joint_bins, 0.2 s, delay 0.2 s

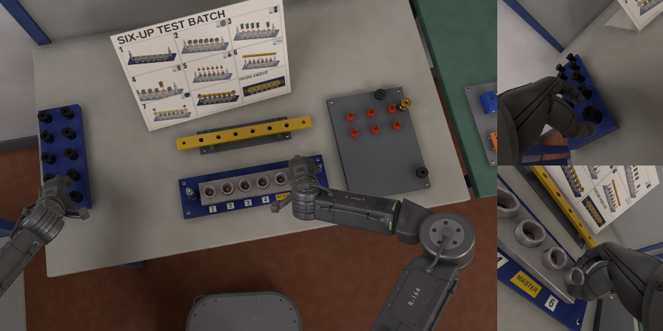R joints 92 44 -119 112 37 -62 79, 527 -178 31, 3 -19 -98, 99 12 0, 28, tips 14 19 104, 20 60 106, 6 59 105, -8 36 47, -18 35 43. L joints 100 79 -122 108 49 -46 64, 502 413 58, 0 0 -100, -97 -25 0, 42, tips 13 -12 105, 20 -67 106, 5 -67 105, -8 -33 56, -18 -33 50. Torso joints 751. Base. Camera 264 -34 1170, 25 -1 -97, -6 -100 0

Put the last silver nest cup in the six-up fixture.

135 131 131 134 136 124 123 110 128 126 128 128 129 128 128 129 128 128 128 128 128 128 128 126 127 128 127 126 129 130 75 128 126 127 128 128 127 128 127 127 128 129 127 128 128 128 128 128 128 128
